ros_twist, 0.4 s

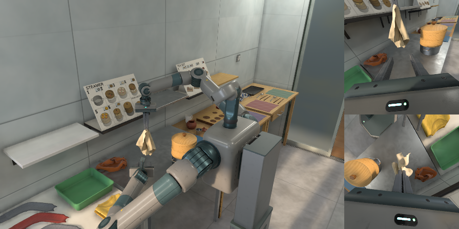R 650 -35 352, 0 0 -100, 71 71 0, 2. L 526 113 203, 61 -73 -31, -76 -65 0, 60. Base. Camera -455 1052 1126, 58 -71 -40, -77 -64 1

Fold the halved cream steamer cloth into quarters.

right_twist: {linear: {x: 0.000, y: -0.003, z: 0.000}, angular: {x: 0.00, y: 0.00, z: 0.00}}
right_gripper: {position: 0.000}
left_twist: {linear: {x: -0.001, y: -0.002, z: -0.002}, angular: {x: 0.00, y: 0.00, z: 0.00}}
left_gripper: {position: 0.060}
cmd_vel: {linear: {x: 0.000, y: 0.000}, angular: {z: 0.000}}
